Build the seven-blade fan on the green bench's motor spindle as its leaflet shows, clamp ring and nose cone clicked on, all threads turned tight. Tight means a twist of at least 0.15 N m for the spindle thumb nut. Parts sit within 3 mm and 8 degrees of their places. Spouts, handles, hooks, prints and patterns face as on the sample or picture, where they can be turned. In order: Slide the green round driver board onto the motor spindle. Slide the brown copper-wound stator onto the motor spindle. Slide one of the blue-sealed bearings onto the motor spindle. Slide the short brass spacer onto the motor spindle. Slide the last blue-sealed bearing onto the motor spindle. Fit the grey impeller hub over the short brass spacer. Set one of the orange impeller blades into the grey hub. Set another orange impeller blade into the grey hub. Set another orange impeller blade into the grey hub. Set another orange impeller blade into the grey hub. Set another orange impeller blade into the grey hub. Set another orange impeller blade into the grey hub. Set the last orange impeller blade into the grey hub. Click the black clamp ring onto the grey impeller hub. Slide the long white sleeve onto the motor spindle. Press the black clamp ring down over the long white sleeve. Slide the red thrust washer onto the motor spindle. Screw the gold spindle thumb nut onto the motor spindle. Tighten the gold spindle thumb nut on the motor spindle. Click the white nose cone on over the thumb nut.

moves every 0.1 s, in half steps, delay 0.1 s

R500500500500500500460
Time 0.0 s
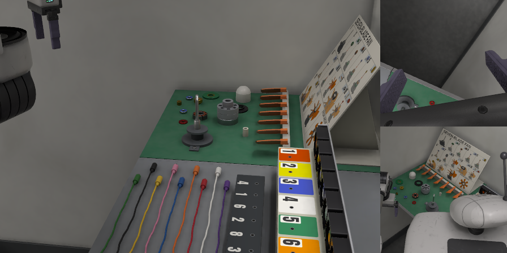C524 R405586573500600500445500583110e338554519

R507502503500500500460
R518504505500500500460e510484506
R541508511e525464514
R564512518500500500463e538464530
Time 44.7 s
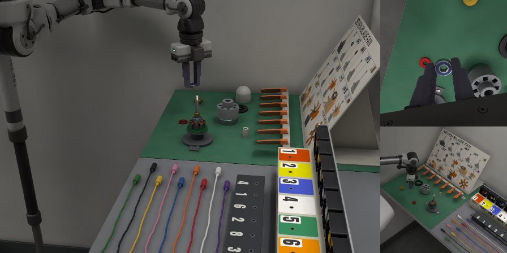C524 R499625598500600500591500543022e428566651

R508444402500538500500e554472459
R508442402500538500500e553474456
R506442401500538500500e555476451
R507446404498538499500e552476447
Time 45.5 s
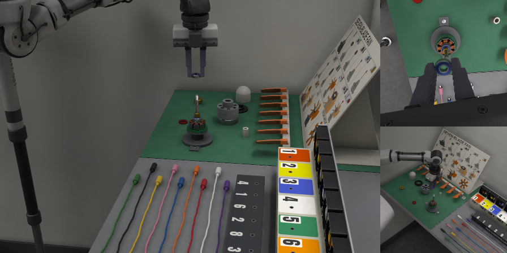C524 R501607562500600500600500494022e448558633

R500518496
R500508500
hold
R500500500
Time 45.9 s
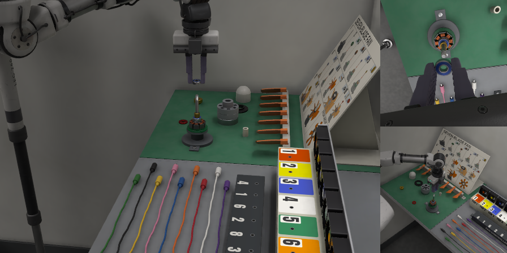C524 R501610561500600500600500492022e448559633

hold
R500504500
R500514500
R500526500
R500536500
R500536500
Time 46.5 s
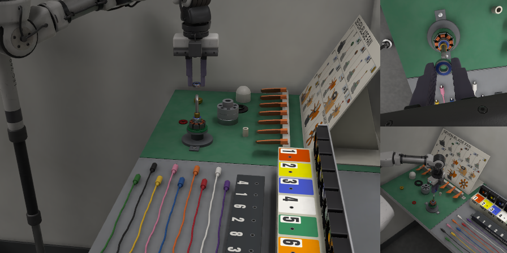C524 R501613560500600500600500492022e449562633

R500528500
R500518500
R500516500e499502502
R500512500
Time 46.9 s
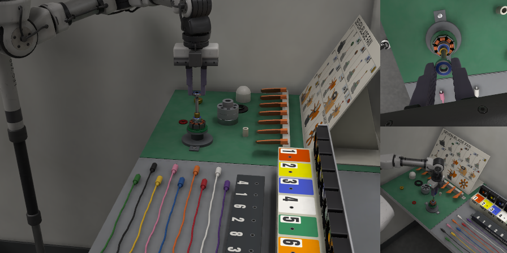C524 R501619560500600500600500492022e449564633

hold
hold
hold
R500512500
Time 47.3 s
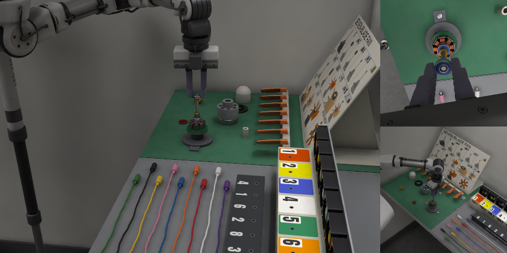C524 R501620560500600500600500492022e449564633

R500524500
R500540500
R500550500
R500546500
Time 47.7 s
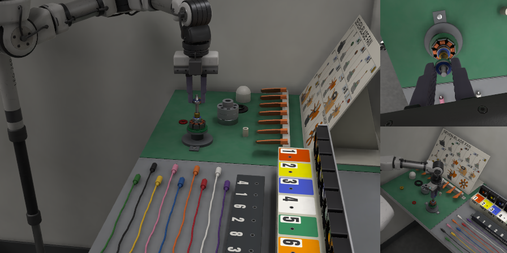C524 R501626560500600500600500492022e449568634

R500534500e499510504
R500526500
R500520500
R500514500
